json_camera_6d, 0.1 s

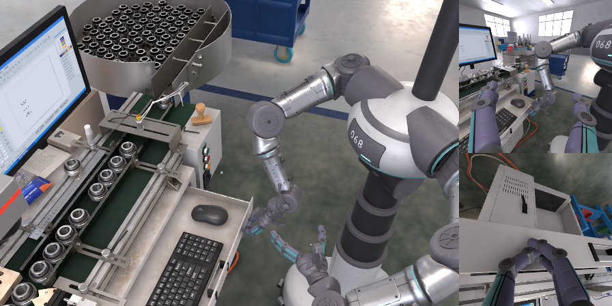R 48 221 1221, -63 59 51, 10 70 -70, 0, tips 0 4 91, 8 -4 95, -8 -4 95. L 133 157 842, -24 -63 74, 97 -12 21, 83, tips 0 50 96, 8 -49 97, -8 -49 97. Camera 1743, -1 -71 -71
{"right": {"position": [0.048, 0.221, 1.221], "rotation": [0.772, 0.393, 0.499, 0.096, 0.704, -0.703], "gripper": 0.000, "thumb": [0.000, 0.004, 0.091], "index": [0.008, -0.004, 0.095], "middle": [-0.008, -0.004, 0.095]}, "left": {"position": [0.133, 0.157, 0.842], "rotation": [0.045, -0.764, -0.644, 0.970, -0.120, 0.211], "gripper": 0.083, "thumb": [0.000, 0.050, 0.096], "index": [0.008, -0.049, 0.097], "middle": [-0.008, -0.049, 0.097]}}

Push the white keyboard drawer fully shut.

{"right": {"position": [0.023, 0.214, 1.228], "rotation": [0.763, 0.403, 0.506, 0.093, 0.706, -0.702], "gripper": 0.000, "thumb": [0.000, -0.003, 0.095], "index": [0.008, 0.003, 0.098], "middle": [-0.008, 0.003, 0.098]}, "left": {"position": [0.134, 0.157, 0.842], "rotation": [0.045, -0.764, -0.643, 0.970, -0.120, 0.211], "gripper": 0.083, "thumb": [0.000, 0.050, 0.096], "index": [0.008, -0.049, 0.097], "middle": [-0.008, -0.049, 0.097]}}
